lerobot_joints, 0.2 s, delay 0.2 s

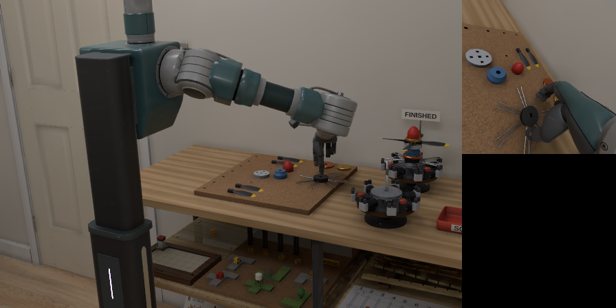R joints 53 57 -70 86 71 -41 -1, 592 -259 65, -2 -1 -100, 88 47 -2, 68, tips 15 5 124, 24 88 126, 6 88 125, -10 40 66, -22 39 60. Torso joints 776. Base. Camera -1105 -952 695, 82 49 -30, 50 -86 -5
{"j1.pos": 52.8, "j2.pos": 57.4, "j3.pos": -69.5, "j4.pos": 86.3, "j5.pos": 71.2, "j6.pos": -41.4, "j7.pos": -0.5, "grip.pos": 71, "thumb_x.pos": 14.6, "thumb_y.pos": 5.3, "thumb_z.pos": 124.0, "index_x.pos": 23.7, "index_y.pos": 88.1, "index_z.pos": 125.7, "middle_x.pos": 6.4, "middle_y.pos": 88.0, "middle_z.pos": 125.4, "ring_x.pos": -10.1, "ring_y.pos": 40.1, "ring_z.pos": 66.1, "little_x.pos": -21.6, "little_y.pos": 38.9, "little_z.pos": 59.7, "t1.pos": 776.2, "forward.pos": 0.0, "left.pos": 0.0, "turn_left.pos": 0.0}

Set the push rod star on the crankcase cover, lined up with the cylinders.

{"j1.pos": 51.9, "j2.pos": 57.2, "j3.pos": -69.5, "j4.pos": 85.6, "j5.pos": 70.7, "j6.pos": -40.0, "j7.pos": -0.4, "grip.pos": 69, "thumb_x.pos": 14.7, "thumb_y.pos": 7.7, "thumb_z.pos": 124.4, "index_x.pos": 23.8, "index_y.pos": 87.6, "index_z.pos": 125.7, "middle_x.pos": 6.4, "middle_y.pos": 86.5, "middle_z.pos": 125.4, "ring_x.pos": -10.1, "ring_y.pos": 40.1, "ring_z.pos": 66.6, "little_x.pos": -21.6, "little_y.pos": 38.7, "little_z.pos": 60.0, "t1.pos": 776.1, "forward.pos": 0.0, "left.pos": -0.1, "turn_left.pos": 0.0}
